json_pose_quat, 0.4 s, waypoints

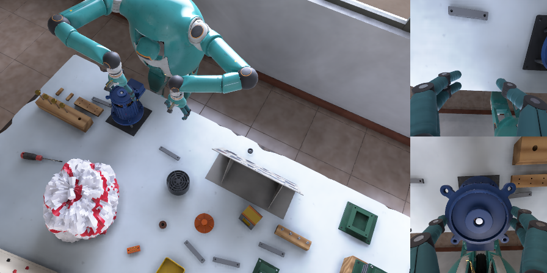R 392 0 217, 1 1 -100, 2 -100 -1, 111, tips 0 -65 146, 12 63 147, -12 63 147. L 320 264 152, 1 -1 -100, 0 -100 1, 62, tips 0 40 145, 12 -39 147, -12 -39 146. Base. Camera 1022 740 1529, -42 -19 -89, -48 88 4
{"right": {"position": [0.392, 0.000, 0.217], "rotation": [0.003, -1.000, -0.008, -0.006], "gripper": 0.111, "thumb": [0.000, -0.065, 0.146], "index": [0.012, 0.063, 0.147], "middle": [-0.012, 0.063, 0.147]}, "left": {"position": [0.320, 0.264, 0.152], "rotation": [0.006, 1.000, 0.002, 0.003], "gripper": 0.062, "thumb": [0.000, 0.040, 0.145], "index": [0.012, -0.039, 0.147], "middle": [-0.012, -0.039, 0.146]}, "base": [0.000, 0.000, 0.000]}

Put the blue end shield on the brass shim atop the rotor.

{"right": {"position": [0.393, 0.000, 0.207], "rotation": [0.003, -1.000, -0.013, -0.006], "gripper": 0.096, "thumb": [0.000, -0.017, 0.144], "index": [0.012, 0.026, 0.147], "middle": [-0.012, 0.026, 0.147]}, "left": {"position": [0.319, 0.264, 0.152], "gripper": 0.063, "thumb": [0.000, 0.041, 0.145]}}
